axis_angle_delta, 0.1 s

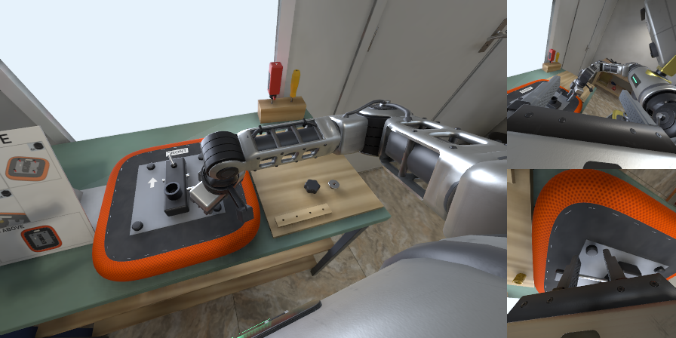R 377 -33 93, 23 13 -96, -50 87 0, 42. L 277 279 416, 21 -98 -7, -96 -22 17, 110. Base. Head -21 50. Camera 112 -28 517, 60 -23 -77, -36 -93 0

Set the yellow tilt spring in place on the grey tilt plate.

right position: 1.6 -1.4 2.0; rotation: 0.00 -0.04 -1.00 1.6; gripper: 4.5
left position: 0.0 0.0 0.0
base: 0.0 0.0 0.0
